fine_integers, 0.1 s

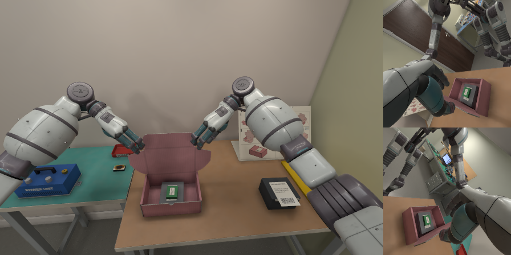R 746 54 269, 1 40 -92, -81 54 23, 50, tips 21 22 153, 30 93 155, 6 93 154. L 676 328 265, 21 -36 -91, 48 85 -22, 50, tips 21 -23 153, 30 -93 154, 6 -93 155. Base. Head 9 32. Camera 193 14 686, 83 14 -53, 16 -99 0
74599,5386,26855,-13205,25829,5371,5045,2096,2232,15334,3004,9306,15461,583,9326,15393,67590,32822,26472,6619,27376,-4411,4987,2145,-2284,15308,2972,-9334,15443,602,-9290,15460,0,0,0,1627,5631

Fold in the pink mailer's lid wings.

75803,5517,26949,-13752,25263,5242,5050,2101,2260,15333,3001,9318,15460,586,9320,15390,68373,32794,26526,7113,27166,-4279,4985,2127,-2258,15309,2969,-9339,15440,605,-9286,15456,6,2,-1,1622,5632
